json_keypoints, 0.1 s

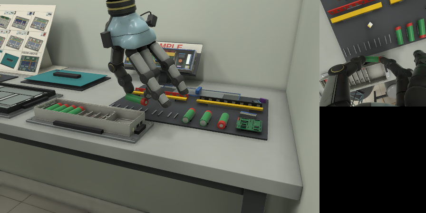R 667 86 83, 20 9 -97, 45 -89 1, 39, tips 0 -32 176, 30 113 165, 0 31 179, -30 112 168. Base. Camera 467 -523 269, 37 86 -34, 92 -39 2
{"arm": {"points": [642.5, 75.7, 200.3, 653.8, 112.8, 83.0, 680.3, 60.0, 83.7], "thumb": [0.0, -31.6, 176.0], "index": [30.3, 113.5, 165.1], "middle": [0.0, 30.7, 178.6], "ring": [-30.3, 111.8, 167.5]}, "base": [0.0, 0.0, 0.000]}

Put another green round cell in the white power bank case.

{"arm": {"points": [624.2, 74.0, 203.5, 622.7, 106.6, 85.9, 656.8, 78.5, 86.0], "thumb": [0.0, -29.0, 175.1], "index": [30.3, 114.0, 165.2], "middle": [0.0, 26.5, 177.5], "ring": [-30.3, 118.3, 162.8]}, "base": [-0.1, 0.0, 0.000]}
